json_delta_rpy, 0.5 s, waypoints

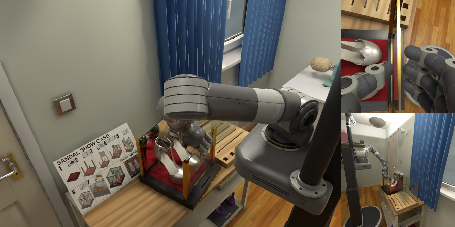R 409 -29 984, -5 -51 -86, -100 -4 8, 14, tips 0 -20 176, 30 18 178, 0 17 178, -30 17 178. Base. Camera -90 733 1814, 54 -61 -57, -77 -64 -4

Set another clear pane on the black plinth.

{"arm": {"position": {"x": 9.9, "y": -5.5, "z": 73.7}, "rotation": {"roll": 0.8, "pitch": -1.0, "yaw": -1.9}, "index": {"index_x": 0.0, "index_y": 0.2, "index_z": 0.0}, "middle": {"middle_x": 0.0, "middle_y": -0.7, "middle_z": 0.0}, "ring": {"ring_x": 0.0, "ring_y": -0.7, "ring_z": 0.0}}, "base": {"forward": 0.1, "left": 0.0, "turn_left": 0.0}}
